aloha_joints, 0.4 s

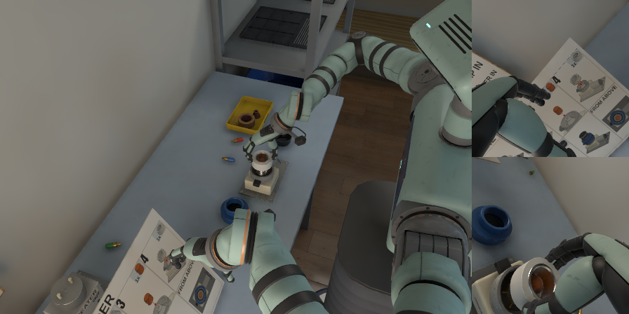R joints 56 62 -66 125 61 -75 82, 435 -143 118, 0 0 -100, 93 37 0, 52, tips 13 5 105, 20 70 105, 5 70 105. L joints -6 110 21 132 102 -70 74, 382 326 308, 0 0 -100, -100 0 0, 81, tips 13 10 103, 18 -89 104, 3 -90 105. Torso joints 315. Base. Camera 168 637 990, 28 -63 -73, -93 -37 -4
[-0.110, 1.928, 0.369, 2.309, 1.783, -1.224, 1.288, 1.00, 0.013, 0.010, 0.103, 0.018, -0.089, 0.104, 0.003, -0.090, 0.105, 0.985, 1.074, -1.157, 2.175, 1.058, -1.312, 1.437, 0.65, 0.013, 0.005, 0.105, 0.020, 0.070, 0.105, 0.005, 0.070, 0.105, 0.315, 0.000, 0.000, 0.000]

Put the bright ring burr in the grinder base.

[-0.110, 1.926, 0.369, 2.310, 1.783, -1.226, 1.288, 1.00, 0.013, 0.010, 0.103, 0.018, -0.089, 0.104, 0.003, -0.090, 0.105, 0.955, 1.062, -1.166, 2.152, 1.015, -1.276, 1.407, 0.47, 0.014, 0.026, 0.103, 0.019, 0.060, 0.104, 0.005, 0.061, 0.103, 0.315, 0.000, 0.000, 0.000]
